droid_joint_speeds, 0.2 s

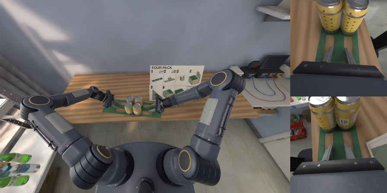R joints 12 52 9 109 49 25 43, 447 -43 16, 8 71 -70, 99 -12 0, 35. L joints 47 59 36 84 -11 59 69, 479 227 16, -9 -70 -71, -99 12 0, 35. Torso joints 572. Base. Head 0 53. Camera 46 1 718, 60 0 -80, 0 -100 0

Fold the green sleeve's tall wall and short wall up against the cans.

[0.00, 0.00, 0.00, 0.00, 0.00, 0.00, 0.00, 0.70, 0.01, -0.01, 0.00, 0.02, 0.01, -0.02, 0.01, 0.70, 0.000, 0.000, 0.000, 0.00, 0.00, 0.00]
